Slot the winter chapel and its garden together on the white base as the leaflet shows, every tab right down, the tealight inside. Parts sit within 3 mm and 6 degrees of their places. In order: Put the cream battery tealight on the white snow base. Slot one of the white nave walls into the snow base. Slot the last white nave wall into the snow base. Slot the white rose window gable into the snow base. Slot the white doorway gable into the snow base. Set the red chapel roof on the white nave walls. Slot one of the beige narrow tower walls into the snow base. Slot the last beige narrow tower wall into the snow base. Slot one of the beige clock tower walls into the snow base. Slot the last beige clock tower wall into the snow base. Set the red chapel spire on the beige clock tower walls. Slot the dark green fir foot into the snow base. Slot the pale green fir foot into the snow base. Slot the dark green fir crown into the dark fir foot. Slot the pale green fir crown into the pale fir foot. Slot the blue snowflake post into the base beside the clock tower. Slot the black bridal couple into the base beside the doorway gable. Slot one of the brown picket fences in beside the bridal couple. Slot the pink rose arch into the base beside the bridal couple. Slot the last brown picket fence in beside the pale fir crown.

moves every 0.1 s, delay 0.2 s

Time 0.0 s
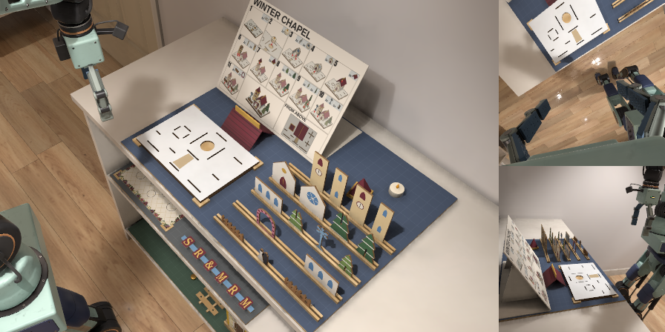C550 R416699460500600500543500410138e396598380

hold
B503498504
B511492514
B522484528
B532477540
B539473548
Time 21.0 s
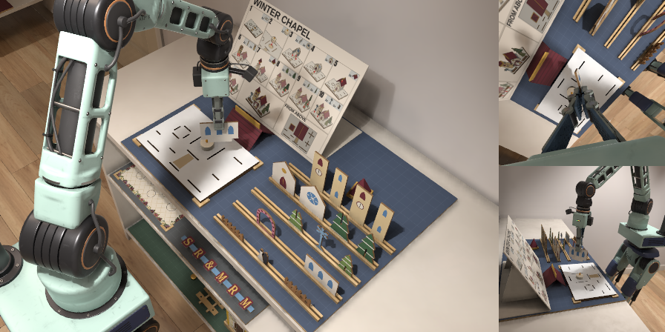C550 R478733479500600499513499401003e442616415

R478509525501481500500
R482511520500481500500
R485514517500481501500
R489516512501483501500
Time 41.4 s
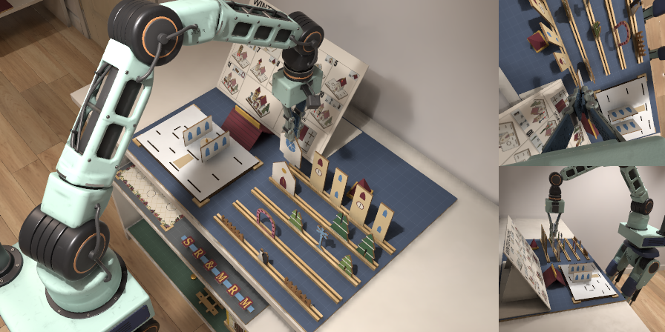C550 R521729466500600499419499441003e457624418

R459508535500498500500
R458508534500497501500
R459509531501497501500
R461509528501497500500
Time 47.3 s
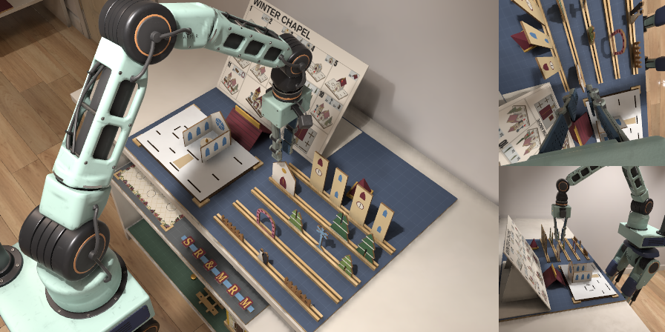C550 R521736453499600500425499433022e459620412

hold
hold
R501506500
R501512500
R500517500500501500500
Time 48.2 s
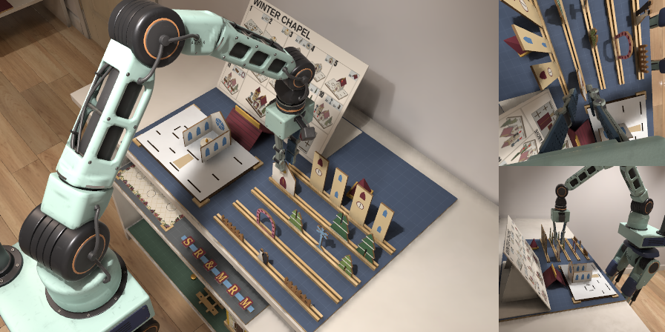C550 R522743452500600499425499434022e461623415

hold
R500500500500500500478
R500500500
hold
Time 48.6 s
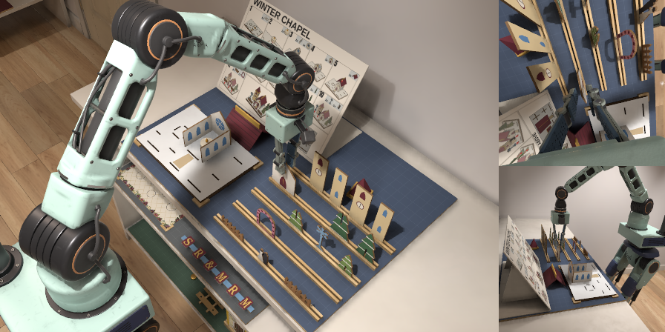C550 R522745452500600499425499434022e461624415

hold
hold
hold
hold
hold
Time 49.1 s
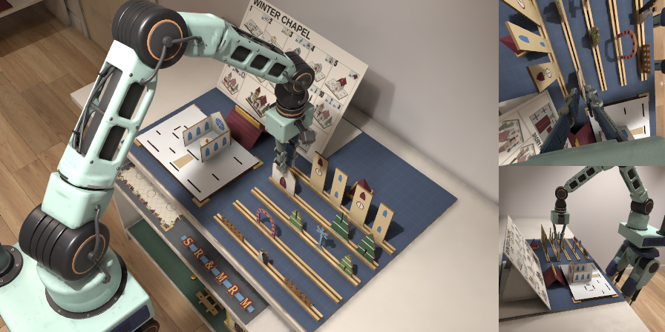C550 R522745452500600499425499434004e461624415

hold
hold
R500498500
R501489500
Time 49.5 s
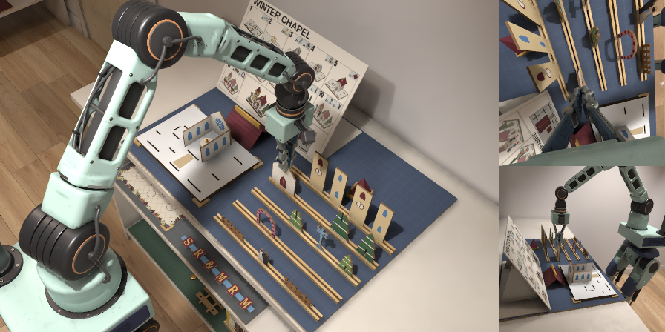C550 R522745452500600499425499434003e461624415

R501480500
R498475500500499500500
R492475499500498500500
R482478498500497500500
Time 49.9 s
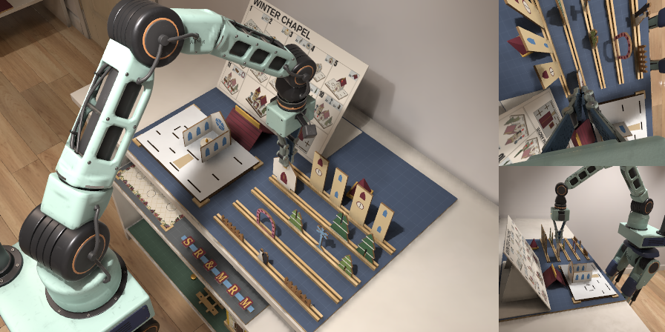C550 R521737452500600500425500434003e459621413

R473482499500497500500
R463487500499497500500
R455491501499497500500
R450496503500497500500
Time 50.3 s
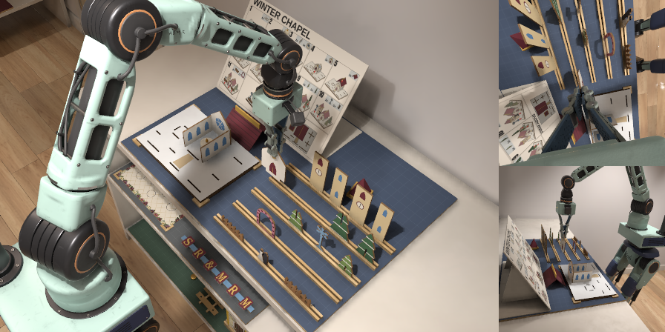C550 R510729452500600500428500430003e451613407

R447499504500498501500
R446502508
R448504512499499501500
R451507516
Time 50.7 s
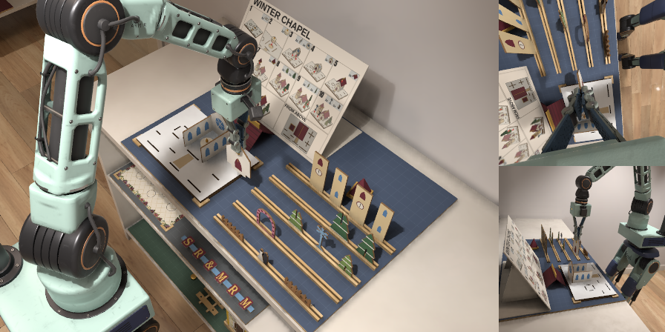C550 R487729454500600500430500428003e439607402

R456509521500501500500
R462511526500502501500
R469511530501503501500
R478511531501503501500
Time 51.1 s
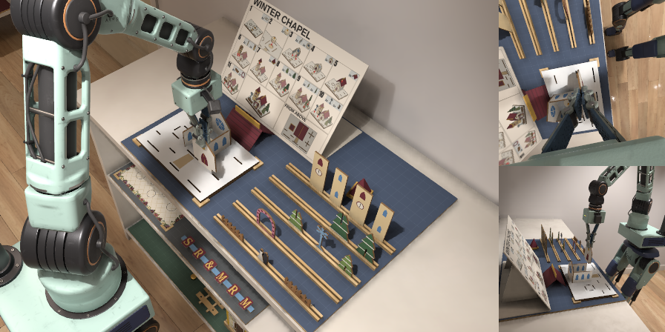C550 R468732463500600499430500429003e432608405

R485510530501503500500
R492508524500503500500
R497506516500503500500
R500504508501502500500
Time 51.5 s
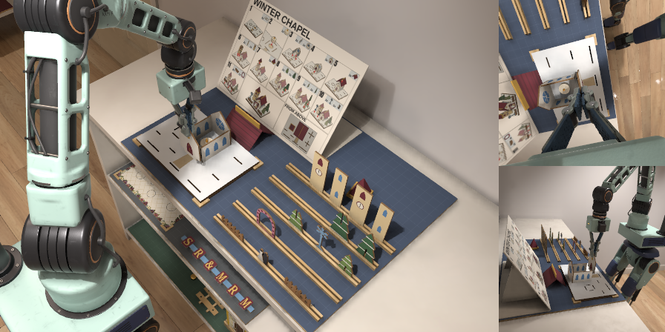C550 R460737475500600499426499432003e430613414

R500504502
hold
hold
hold
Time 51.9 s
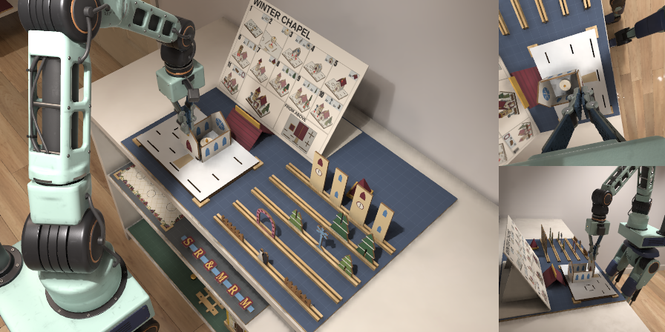C550 R460738477500600500425500434003e430614416

R501500501
R502501502
R503502502
R503502502
R502503501
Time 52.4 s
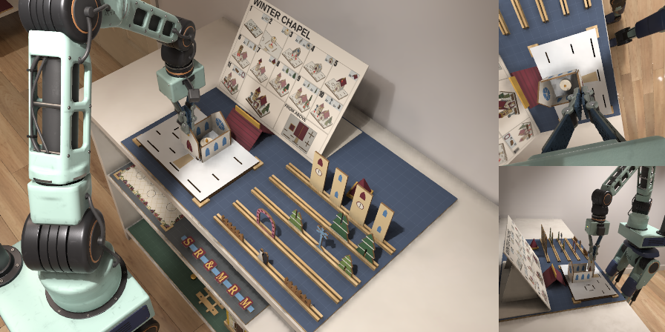C550 R461739478500600500425500434003e430615417

R501504500
R500505500
R500506500
R500506500
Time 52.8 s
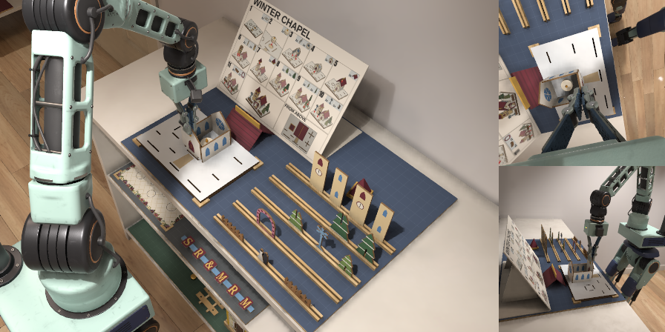C550 R462740478500600500425500434003e430616418

R500505500
R500505500
R500506500
R500506500
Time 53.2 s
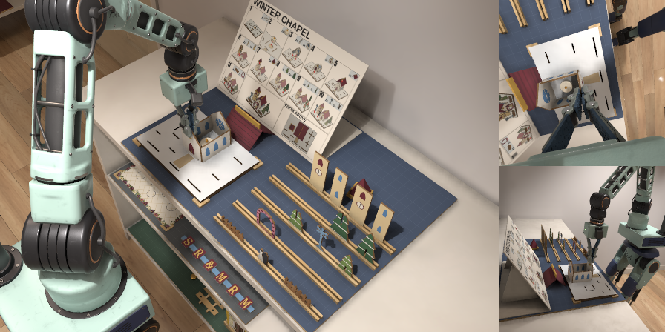C550 R462743478500600499425500433003e431617419

R500505500
R500500500
hold
hold
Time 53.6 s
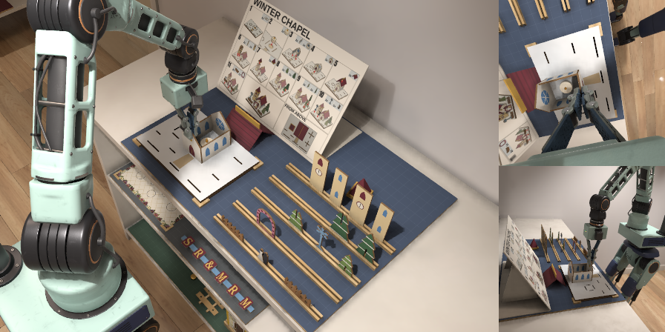C550 R462744478500600500425500433003e431617419

hold
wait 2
R499500500500500500510
R499500500500500500509
hold
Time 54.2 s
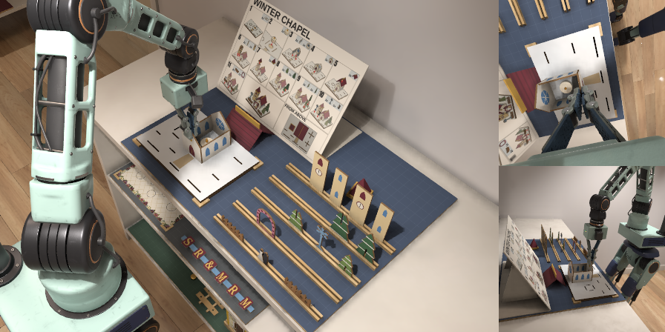C550 R462744478500600499425500433003e431617419

hold
R500498500
R500490500
R499482500
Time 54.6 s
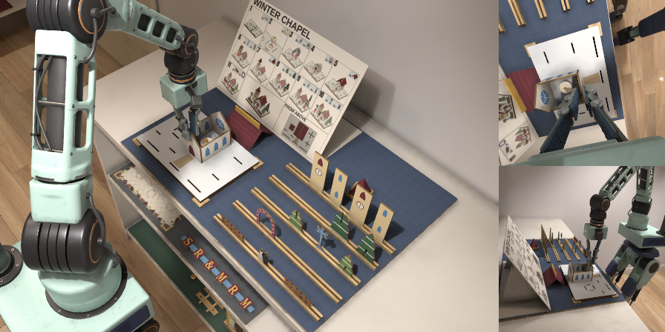C550 R462744478500600499425500433015e431617419

R500478500
R504480501500500500507
R513484505
R523488509499500500500
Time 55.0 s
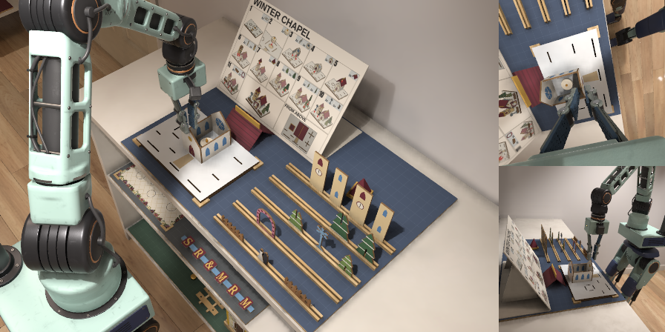C550 R462735478500600500425500433016e430614415

R533494514
R540499519
R543505522
R544510524
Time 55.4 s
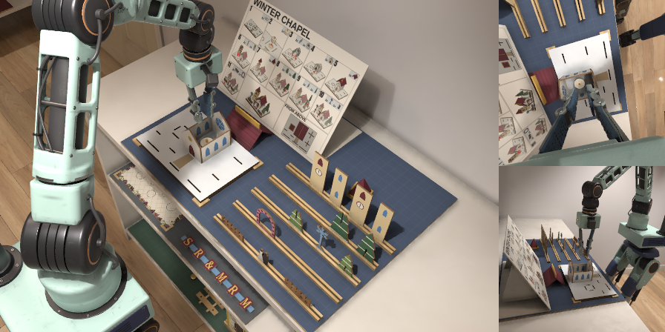C550 R475732484500600499425499433022e436618420

R540517526
R534521528
R526524527
R518524524
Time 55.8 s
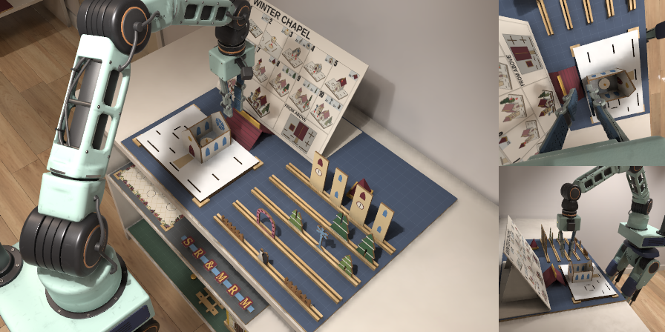C550 R493738495500600498425498433022e447633431

R510519518
R504513512502500500500
R501507505
hold
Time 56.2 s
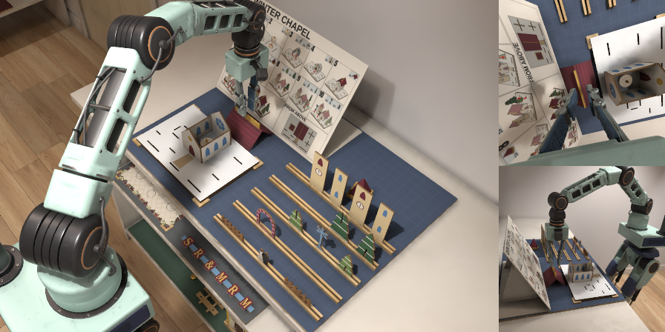C550 R498747503499600498425499433022e453645437

R500500501
hold
R500500500
hold
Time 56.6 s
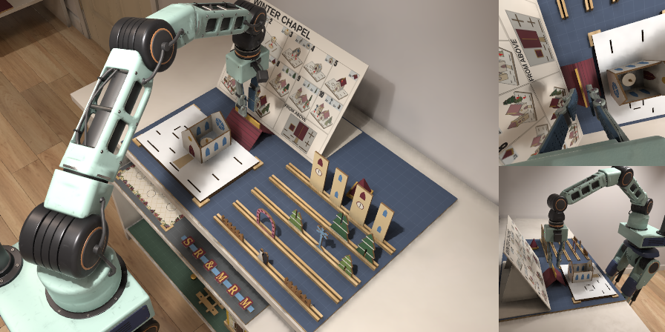C550 R498747504500600499425499433022e453645437

R500504500
R500509500
R500512500
R501512500
R501509500
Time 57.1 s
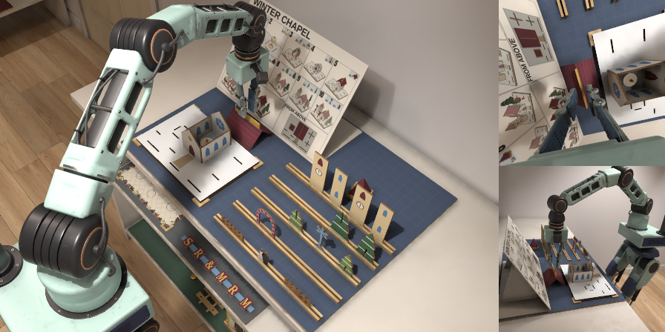C550 R498750504500600500425499433022e453647437

R500505500
hold
R500501500
R500501500501500499478
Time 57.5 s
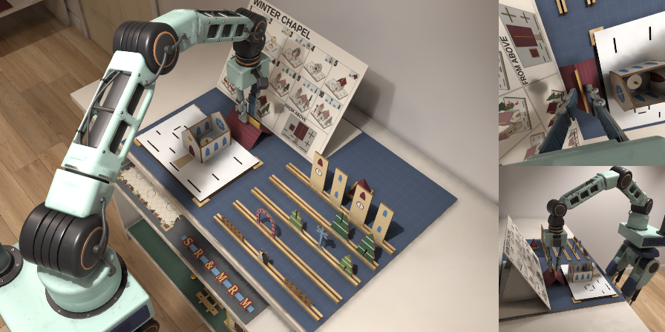C550 R498753504500600500425499433022e453648438

hold
R500499500500500500500
hold
hold
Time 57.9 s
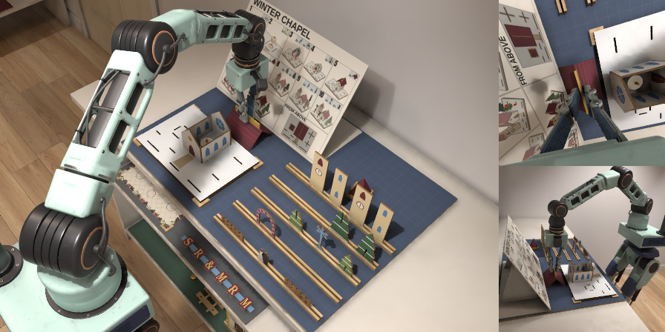C550 R498753504500600500425501433004e453648438

hold
hold
R498499498
R496498497
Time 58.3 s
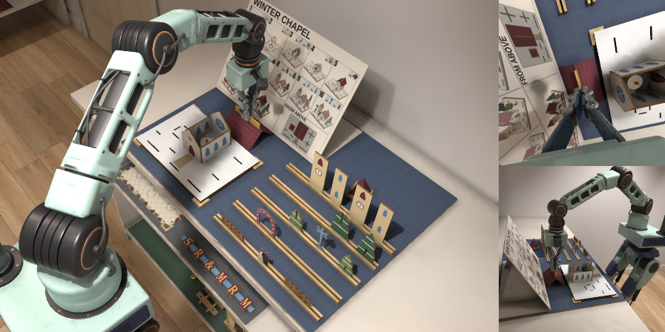C550 R498753504500600500425500433003e453648438

R497491498
R499483499
R501475503500497500500
R501470507500493500500
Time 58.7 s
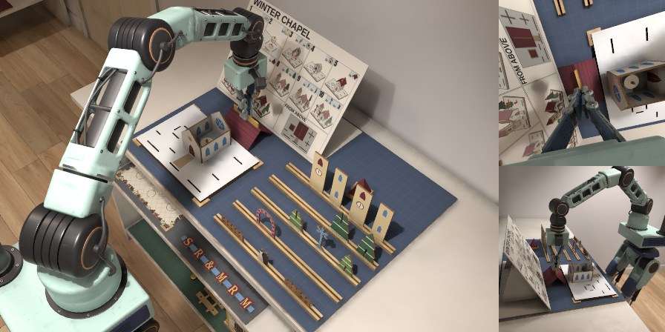C550 R497749503500600500425500433003e452644436

R501467509499490500500
R500466510499487500500
R498467509500484501500
R497468508500481500500
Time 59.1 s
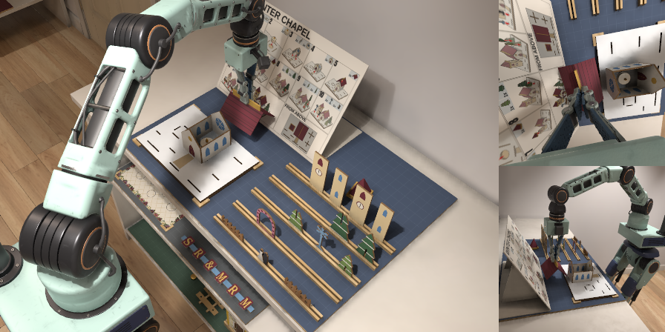C550 R498735507500600500436500423003e452642435

R495472505500481500500
R493476502500481500500
R491480498500481500500
R489484495500481500500
